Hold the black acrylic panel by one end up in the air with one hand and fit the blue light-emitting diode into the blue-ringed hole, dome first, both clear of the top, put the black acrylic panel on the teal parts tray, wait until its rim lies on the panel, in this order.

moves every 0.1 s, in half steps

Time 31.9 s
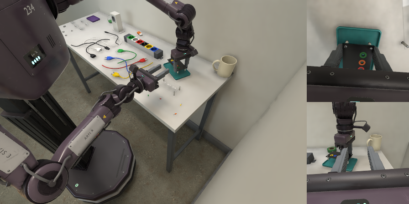C550 R508613391575500566566492425040e426607275 L533647430500600501409500458059e470543452

L496522495
L498516497
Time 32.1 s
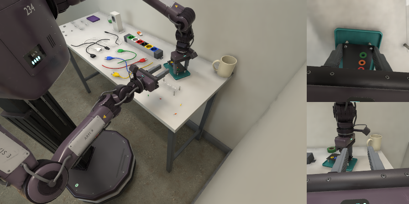C550 R508613391575500566566492425040e426607275 L532650429499600501409500458059e471545451

L499510498
L497504500
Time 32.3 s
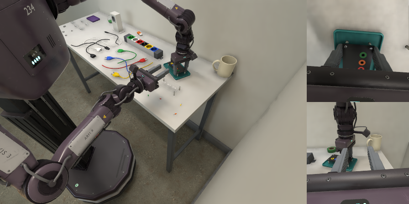C550 R508613391575500566566492425040e426607275 L533652429500600501409500458059e471546450

hold
hold
